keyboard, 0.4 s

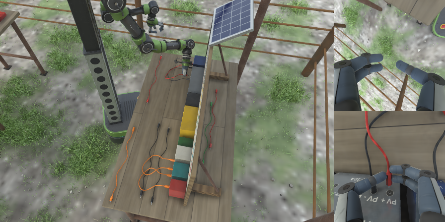R 138 1345 1233, -4 99 -15, 12 16 98, 6, tips 0 -13 127, 12 9 130, -12 10 131. L -63 1276 1662, 42 90 12, -88 44 -18, 25, tips 0 22 130, 12 -21 131, -12 -20 131. Base. Camera 2248, 0 83 56, 100 0 0

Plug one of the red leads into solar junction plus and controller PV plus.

R> d2 f1 x6
